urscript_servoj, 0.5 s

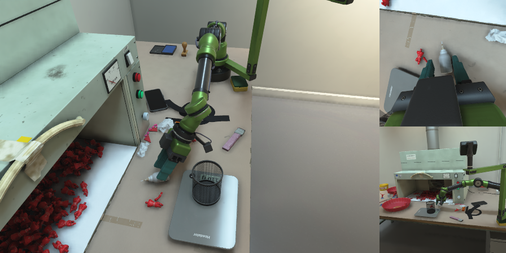R joints -46 70 2 40 -53 60 71, 541 433 44, 59 -3 -81, -30 -93 -19, 46. Camera 714 863 615, -41 -63 -66, -83 55 -1
servoj([-0.8065, 1.2191, 0.0291, 0.6913, -0.9311, 1.0436, 1.2362])
rq_move(132)

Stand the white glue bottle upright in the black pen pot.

servoj([-0.8074, 1.2514, 0.0232, 0.6900, -0.9300, 1.0108, 1.2661])
rq_move(183)
